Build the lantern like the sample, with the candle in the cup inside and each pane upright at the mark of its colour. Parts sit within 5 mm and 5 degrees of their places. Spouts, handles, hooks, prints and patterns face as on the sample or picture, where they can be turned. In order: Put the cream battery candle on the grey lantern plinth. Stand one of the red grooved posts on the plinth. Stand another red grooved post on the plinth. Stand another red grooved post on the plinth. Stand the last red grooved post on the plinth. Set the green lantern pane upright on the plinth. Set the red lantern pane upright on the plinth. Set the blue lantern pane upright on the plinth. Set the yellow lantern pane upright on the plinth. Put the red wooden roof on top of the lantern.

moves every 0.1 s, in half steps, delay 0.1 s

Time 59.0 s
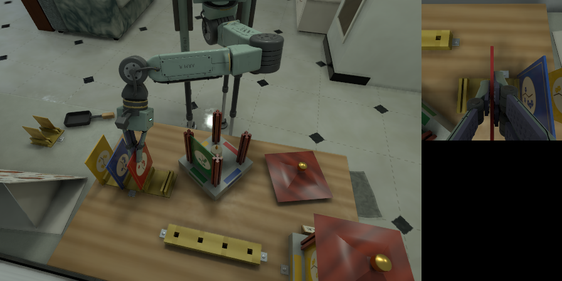C553 R448639341491586450402502521003e540591396

R546412515500480500500e520458522
R556414519500472500500e520474518
R560416519500468500500e514486512
R562416519500464500500
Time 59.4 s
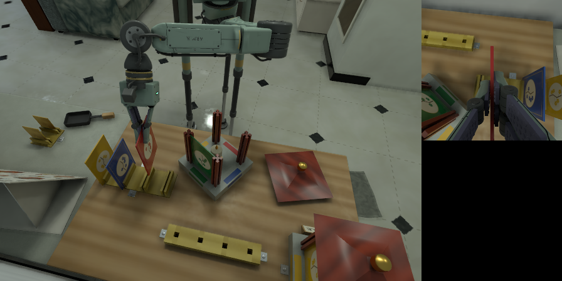C553 R458620345498586449400501506003e544582401

R566418521500462500500
R572424523500460500500
R578434525502462500500
R588446527502462500500
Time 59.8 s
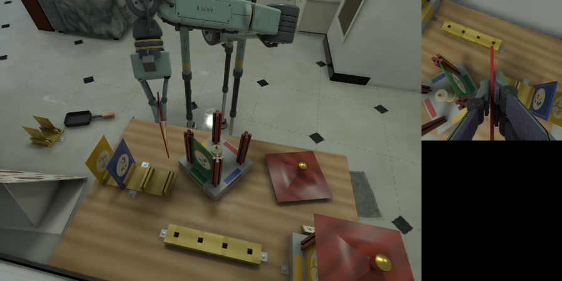C553 R472603350511586450402500479003e548575406

R594460531500462498500
R600476533500462498500e549488539
R600488533500462500500e553486547
R604494533500462500500e555484555
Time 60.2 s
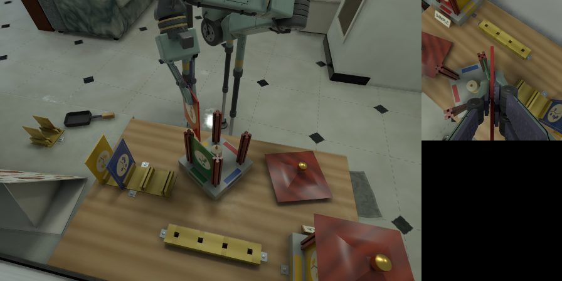C553 R492596357524586455411500454003e556570414

R602496535500464500500
R596502533502470500500
R588512529502476500500
R562522521500486500500
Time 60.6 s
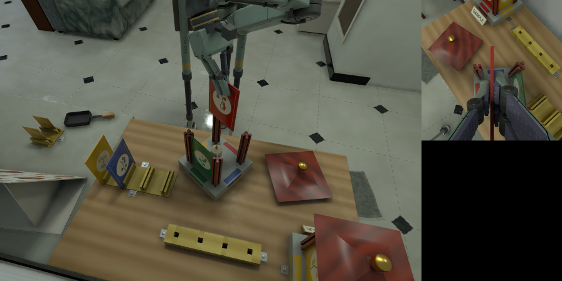C553 R513595364533586462425500434003e568568426

R536528512
R514520504
hold
hold
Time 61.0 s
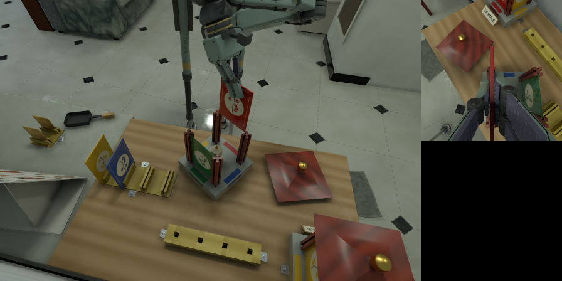C553 R519600366535586463427499431003e575571432

R500500500
hold
R500504502
R502506502
R502508502
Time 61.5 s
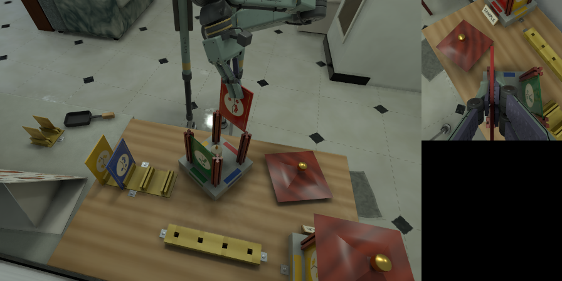C553 R519600367535586463427500431003e575571432

R500510500
R498510500
R498510500
hold
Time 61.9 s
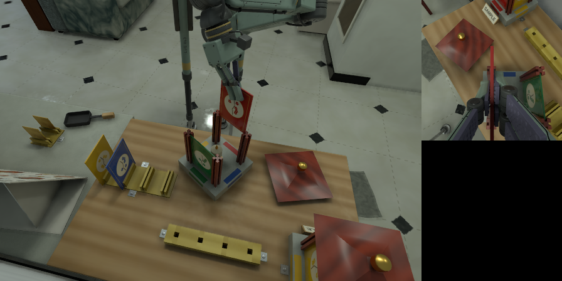C553 R519602367535586463427500431003e575572432

hold
hold
R500516500
R500534500
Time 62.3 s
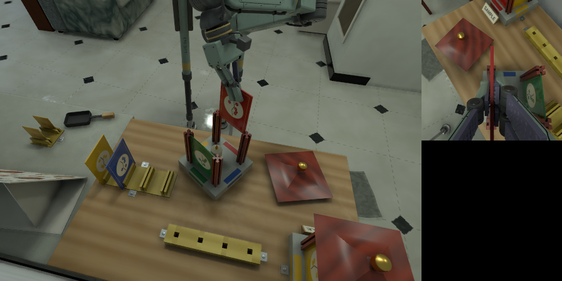C553 R519603367535586463427500431003e575572432

R500560500
R500578502e514536490
R500590502e514542488
R500592500e512540490
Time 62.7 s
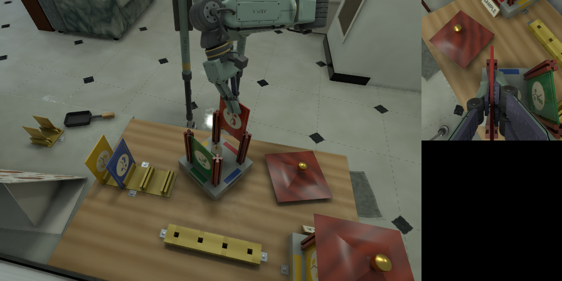C553 R519617367535586463427500431003e578577430

R500586500e510536492
R500574502e508534492
R500556502
R500540502
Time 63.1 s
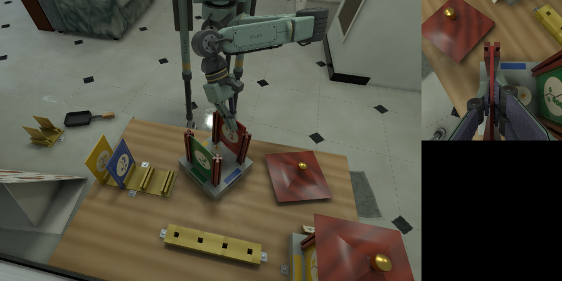C553 R520635367535586463427500431003e580585429

R500526500
R498520500500500500516
R500512500
hold
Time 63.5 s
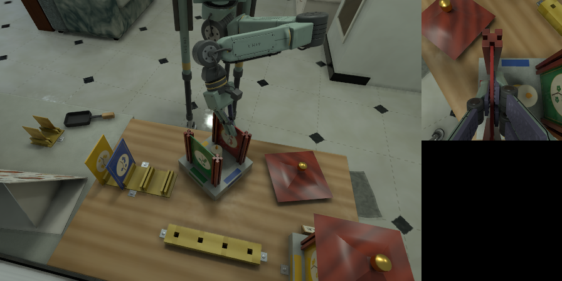C553 R519640367535586463427499431006e581588428

hold
hold
hold
hold
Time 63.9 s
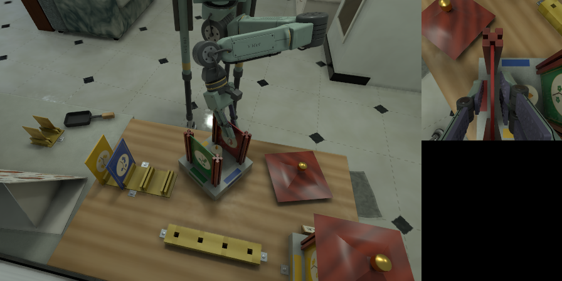C553 R520640367535586463427499431022e581588428

hold
R500478500
R500454500
R496426500
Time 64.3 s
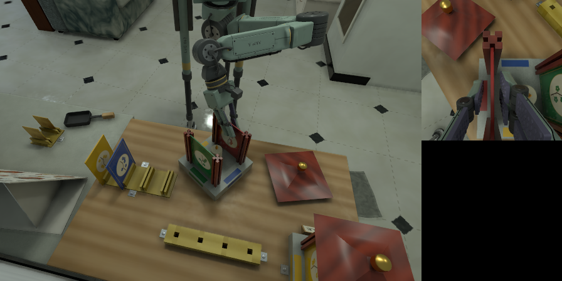C553 R520637367535586463427499431022e581588428

R488414498500500500506
R466428494500502498500
R440452491500508498500
R414474487500520498500
